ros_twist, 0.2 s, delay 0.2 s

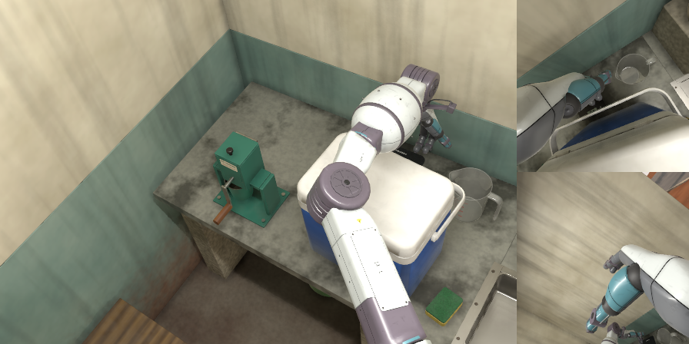R 527 56 932, 32 95 5, 95 -32 5, 119, tips 21 -14 152, 30 130 154, 6 130 155. L 758 581 285, -61 -4 -79, -79 -3 61, 0, tips 83 -118 98, 33 -101 130, 6 -106 138. Camera -228 166 1677, 41 45 -79, 57 -81 -16

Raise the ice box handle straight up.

right_twist: {linear: {x: 0.000, y: 0.001, z: 0.000}, angular: {x: 0.00, y: 0.00, z: 0.00}}
right_gripper: {position: 0.119}
right_thumb: {thumb_x: 0.000, thumb_y: 0.000, thumb_z: 0.000}
right_index: {index_x: 0.000, index_y: 0.000, index_z: 0.000}
right_middle: {middle_x: 0.000, middle_y: 0.000, middle_z: 0.000}
left_twist: {linear: {x: -0.063, y: 0.003, z: -0.123}, angular: {x: 0.00, y: 0.00, z: 0.00}}
left_gripper: {position: 0.000}
left_thumb: {thumb_x: 0.000, thumb_y: 0.000, thumb_z: 0.000}
left_index: {index_x: 0.000, index_y: 0.000, index_z: 0.000}
left_middle: {middle_x: 0.000, middle_y: 0.000, middle_z: 0.000}
